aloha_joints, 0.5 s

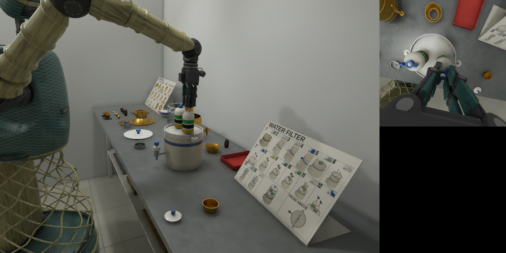R joints 133 17 46 87 -45 -71 20, 800 -40 320, 0 0 -100, 42 -91 0, 15. Torso joints 551. Base. Camera 831 -1135 557, -2 95 -31, 100 3 4
[2.321, 0.300, 0.803, 1.517, -0.778, -1.237, 0.351, 0.14, 0.551, 0.000, 0.000, 0.000]

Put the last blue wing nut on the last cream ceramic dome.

[2.315, 0.300, 0.794, 1.527, -0.783, -1.219, 0.354, 0.00, 0.551, 0.000, 0.000, 0.000]
